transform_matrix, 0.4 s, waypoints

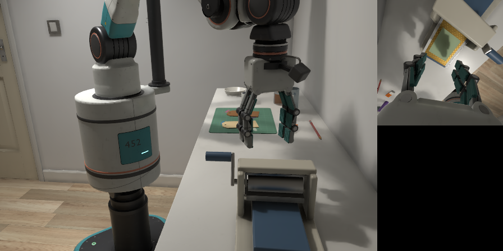R 695 40 128, -3 2 -100, -42 -91 -1, 74. Camera 1110 -440 361, -78 54 -32, 58 81 -4
matrix: 0.906 -0.422 -0.030 0.695 -0.421 -0.907 0.025 0.040 -0.038 -0.010 -0.999 0.128; gripper: 0.074

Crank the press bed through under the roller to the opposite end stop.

matrix: 0.986 0.166 -0.018 0.682 0.166 -0.986 0.010 -0.025 -0.016 -0.013 -1.000 0.170
